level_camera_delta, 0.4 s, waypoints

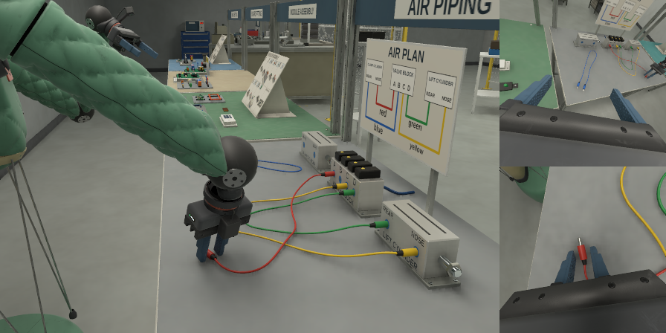R -75 419 731, -21 94 28, 80 0 60, 28. L -352 115 1518, 79 53 -29, -26 -13 -96, 110. Camera 434, 0 32 95, 100 0 0

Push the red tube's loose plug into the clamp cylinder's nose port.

R499502501500500500472 L500500500
